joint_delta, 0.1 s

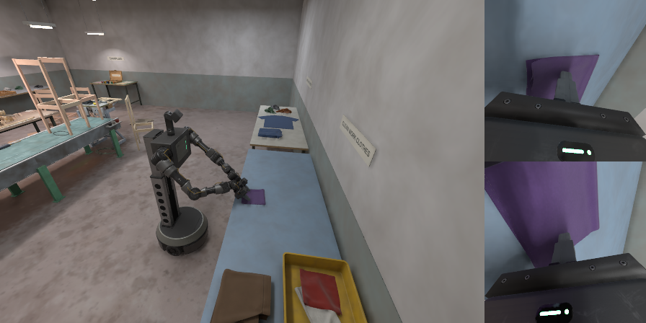R joints 46 14 -41 68 -26 -53 -32, 757 -149 21, 70 9 -71, 70 9 71, 0. L joints 54 -7 -62 50 -6 -66 -17, 739 -19 20, 70 9 -71, 70 9 71, 0. Torso joints 725. Base. Camera 902 -1484 1180, -13 85 -50, 99 17 2

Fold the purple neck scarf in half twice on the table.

R500500498498502502499501 L500499499497501502500500 B500500500
